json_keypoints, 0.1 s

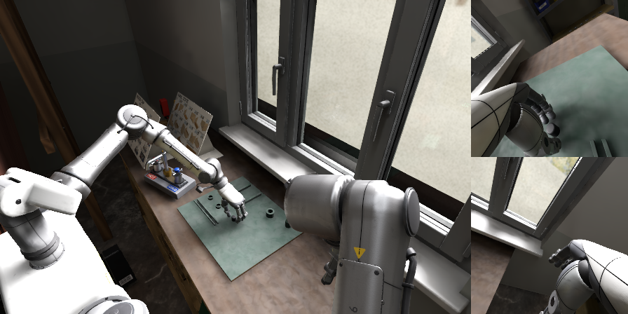R 454 -482 1224, 0 1 -100, 88 -48 0, 104, tips 9 -10 133, 25 112 135, 7 113 135, -11 113 131. L 637 62 809, 0 0 -100, -22 97 0, 32, tips 15 -26 134, 25 -75 135, 7 -75 135, -11 -43 71. Base. Camera 101 -566 1690, 55 61 -57, 71 -70 -5
{"right": {"points": [454.0, -482.6, 1343.7, 399.8, -452.3, 1223.8, 508.6, -511.1, 1223.5], "thumb": [8.8, -10.0, 133.1], "index": [24.9, 112.2, 134.9], "middle": [6.5, 112.7, 135.3], "ring": [-11.4, 113.1, 131.3]}, "left": {"points": [637.0, 61.9, 929.3, 631.2, 87.8, 809.3, 642.9, 36.6, 809.2], "thumb": [14.5, -26.2, 134.2], "index": [25.5, -74.6, 135.1], "middle": [7.0, -75.1, 135.0], "ring": [-10.7, -43.4, 71.0]}, "base": [0.0, 0.0, 0.000]}

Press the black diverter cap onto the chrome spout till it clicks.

{"right": {"points": [454.4, -482.7, 1343.5, 400.1, -452.3, 1223.7, 509.0, -511.1, 1223.4]}, "left": {"points": [637.3, 62.0, 929.2, 631.9, 86.0, 809.2, 642.8, 38.5, 809.1], "thumb": [15.0, -30.2, 134.2], "index": [25.5, -72.6, 135.1], "middle": [7.1, -72.6, 135.0], "ring": [-10.7, -43.4, 71.1]}}
